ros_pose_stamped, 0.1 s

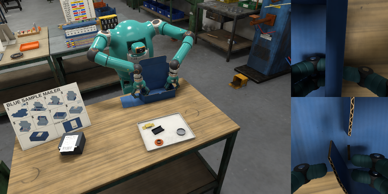R 468 -136 866, 1 4 -100, 17 98 4, 31, tips 0 -25 129, 12 23 130, -12 23 130. L 474 118 833, -8 -5 -100, 15 99 -6, 4, tips 0 11 128, 12 -10 130, -12 -11 130. Base. Camera 1585 -542 1739, -75 29 -59, 41 91 -7
right_pose: {position: {x: 0.4682, y: -0.1357, z: 0.8659}, orientation: {x: 0.084, y: 0.996, z: 0.022, w: 0.001}}
right_gripper: {position: 0.0309}
right_thumb: {thumb_x: 0.0000, thumb_y: -0.0249, thumb_z: 0.1289}
right_index: {index_x: 0.0115, index_y: 0.0232, index_z: 0.1303}
right_middle: {middle_x: -0.0115, middle_y: 0.0230, middle_z: 0.1304}
left_pose: {position: {x: 0.4741, y: 0.1180, z: 0.8326}, orientation: {x: -0.076, y: -0.996, z: 0.029, w: 0.036}}
left_gripper: {position: 0.0040}
left_thumb: {thumb_x: 0.0000, thumb_y: 0.0106, thumb_z: 0.1283}
left_index: {index_x: 0.0115, index_y: -0.0105, index_z: 0.1299}
left_middle: {middle_x: -0.0115, middle_y: -0.0105, middle_z: 0.1296}
base: {forward: 0.0000, left: 0.0000, turn_left: 0.000}

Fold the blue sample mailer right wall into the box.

right_pose: {position: {x: 0.4682, y: -0.1360, z: 0.8653}, orientation: {x: 0.085, y: 0.996, z: 0.022, w: 0.001}}
right_gripper: {position: 0.0280}
right_thumb: {thumb_x: 0.0000, thumb_y: -0.0220, thumb_z: 0.1279}
right_index: {index_x: 0.0115, index_y: 0.0212, index_z: 0.1294}
right_middle: {middle_x: -0.0115, middle_y: 0.0210, middle_z: 0.1294}
left_pose: {position: {x: 0.4739, y: 0.1179, z: 0.8322}, orientation: {x: -0.076, y: -0.996, z: 0.031, w: 0.037}}
left_gripper: {position: 0.0000}
left_thumb: {thumb_x: 0.0000, thumb_y: -0.0053, thumb_z: 0.1163}
left_index: {index_x: 0.0115, index_y: 0.0022, index_z: 0.1229}
left_middle: {middle_x: -0.0115, middle_y: 0.0004, middle_z: 0.1235}
base: {forward: 0.0000, left: -0.0001, turn_left: 0.000}
